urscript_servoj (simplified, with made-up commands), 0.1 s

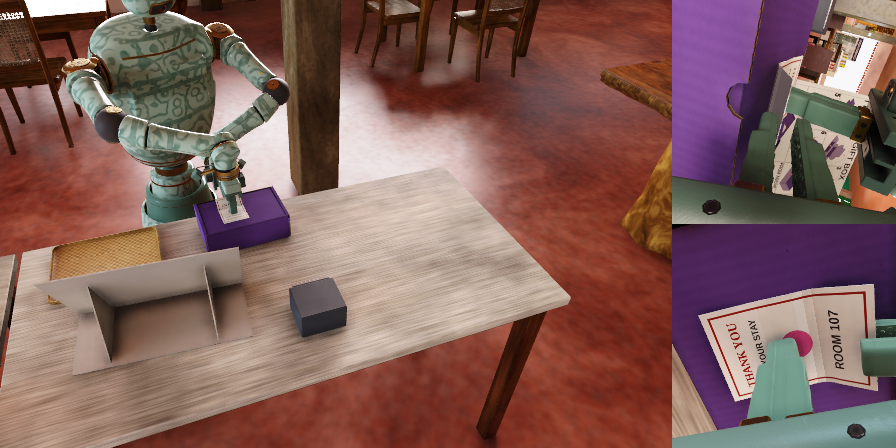R joints 99 16 -105 68 120 -89 9, 585 -95 94, 2 1 -100, -94 35 -1, 0. L joints 84 7 -118 102 16 -93 50, 526 -76 105, 90 -35 -27, 26 -8 96, 13. Torso joints 286. Base. Camera 1652 -714 1020, -55 54 -63, 70 72 1
right: servoj([1.7203, 0.2735, -1.8330, 1.1942, 2.1006, -1.5510, 0.1584])
right: rq_move(255)
left: servoj([1.4699, 0.1203, -2.0539, 1.7877, 0.2826, -1.6157, 0.8775])
left: rq_move(225)
set_torso([0.286])
set_base([0.000, 0.000, 0.0000])

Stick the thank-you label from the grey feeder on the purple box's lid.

right: servoj([1.7126, 0.2733, -1.8337, 1.1904, 2.0961, -1.5445, 0.1528])
left: servoj([1.4493, 0.1561, -2.0312, 1.8837, 0.2997, -1.7029, 0.8708])
set_base([0.000, 0.000, -0.0001])
